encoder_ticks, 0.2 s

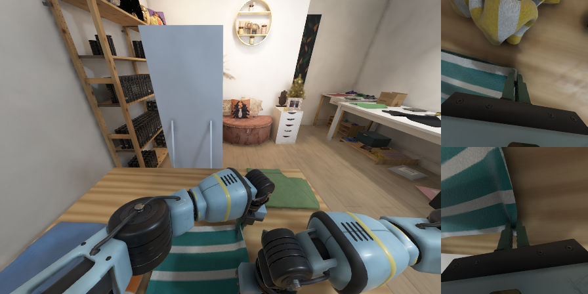R joints 106 36 -99 128 -109 71 94, 356 -73 305, 0 21 -98, 1 -98 -21, 9. L joints 106 -14 -91 47 -106 94 62, 546 -69 305, 0 21 -98, -1 -98 -21, 5. Torso joints 386. Base. Head 0 29. Camera 213 1 816, 88 0 -48, 0 -100 0
3256,2459,924,3506,809,2860,3112,9,3258,1886,1007,2583,847,3116,2750,5,386,0,0,2048,2047,2373

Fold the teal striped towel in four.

3261,2481,926,3513,825,2865,3095,5,3261,1857,1008,2543,847,3114,2737,0,386,0,0,2048,2047,2374
